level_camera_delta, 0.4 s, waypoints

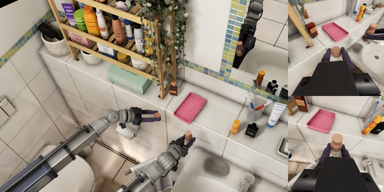R 84 1359 646, 47 56 68, 86 -13 -48, 33. L -65 1342 765, 84 49 24, 32 -9 -94, 34. Camera 1393, -8 83 55, 100 9 0

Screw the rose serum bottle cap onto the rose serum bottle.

R414526467479478497485 L491492454491521494484
